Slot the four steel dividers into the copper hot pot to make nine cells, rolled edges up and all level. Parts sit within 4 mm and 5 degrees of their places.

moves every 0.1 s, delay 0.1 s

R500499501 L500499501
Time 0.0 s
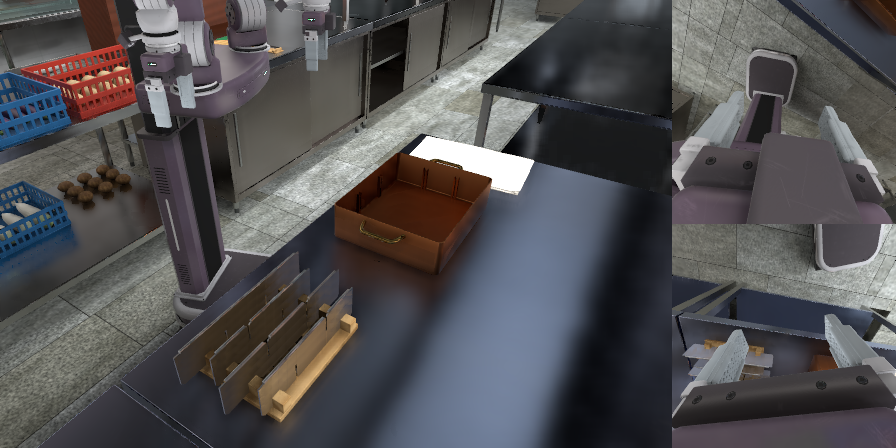C535 R420593476500600501522499598094e414493530 L490590557501600500479500402094e454499606

B500497504
B500491514
B501482527
B502472540
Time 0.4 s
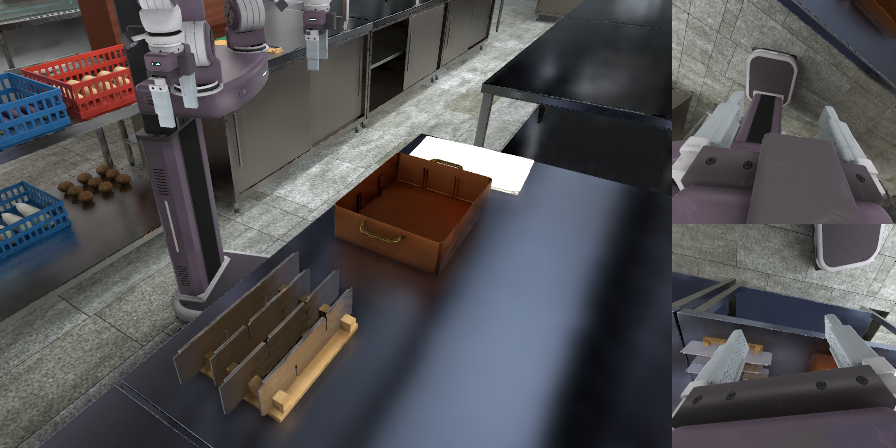C535 R424593474500600500518500598094e416493527 L491589558501600499483499401094e452499604

B503465551
B504459560
B505455566
B505451572
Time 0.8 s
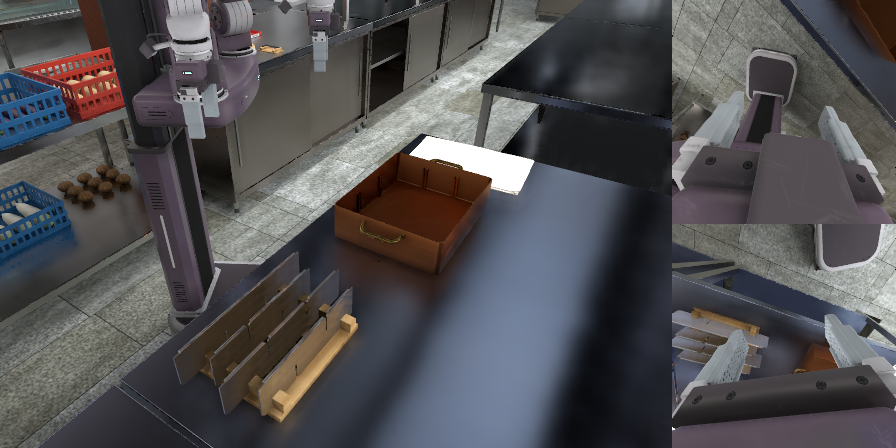C535 R443593460500600501500499600094e426493511 L494589554501600500501500400094e448499594

B505450573
B505451572
B505453570
L500500502 B504457564
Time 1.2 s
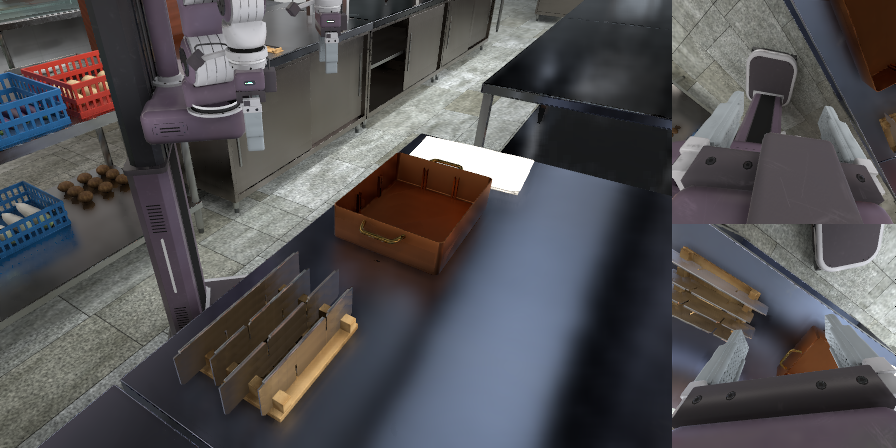C535 R470593448500600501478499597094e441493495 L498590552501600500523500403094e444499581

B503463555
B503471543
B502478533
B501487519
